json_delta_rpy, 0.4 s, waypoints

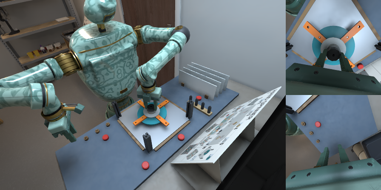R 423 -373 999, 0 1 -100, 94 -35 0, 30. L 456 -5 907, 1 -1 -100, 86 52 0, 40. Base. Camera 893 -313 1452, -65 40 -65, 62 78 -13

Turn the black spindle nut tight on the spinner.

{"right": {"position": {"x": -0.4, "y": 0.8, "z": 0.8}, "rotation": {"roll": 0.0, "pitch": 0.0, "yaw": 0.2}}, "left": {"position": {"x": -1.1, "y": 1.9, "z": 0.4}, "rotation": {"roll": 0.5, "pitch": -0.2, "yaw": -55.5}, "grip": 0.00}, "base": {"forward": -0.2, "left": 0.1, "turn_left": 0.0}}
